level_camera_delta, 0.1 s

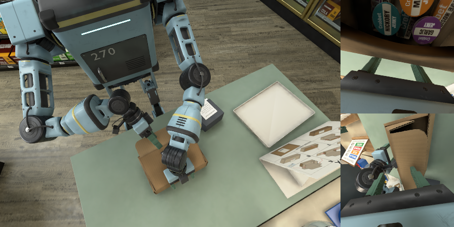R -102 699 255, 50 76 -41, -37 62 70, 69. L -4 857 131, 12 97 -22, 88 -1 47, 80. Base. Camera 1703, -6 88 47, 100 7 0

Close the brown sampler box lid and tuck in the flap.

R498529503500500500501 L500500500500500500500 B500500500
